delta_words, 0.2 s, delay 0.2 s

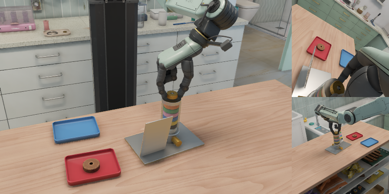R 91 412 783, 0 100 0, -99 0 -12, 16, tips 20 32 148, 20 79 150, 9 54 76, -13 52 67. Camera 1438, 1 48 88, 100 -3 0

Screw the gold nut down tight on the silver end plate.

R left 1 near 1 ccw 8 open 3t500498500i500501500m500500500r500500500
